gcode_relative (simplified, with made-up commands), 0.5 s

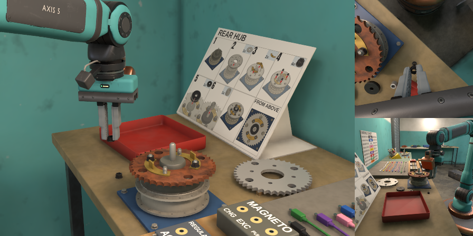R 455 304 117, 0 0 -100, -82 57 0, 12. Base. Camera 180 -513 438, 44 84 -32, 89 -46 0

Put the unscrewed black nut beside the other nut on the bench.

G91 G1 X-4.5 Y15.2 Z-68.6 A0.1 B-0.2 C-42.8 S0.2
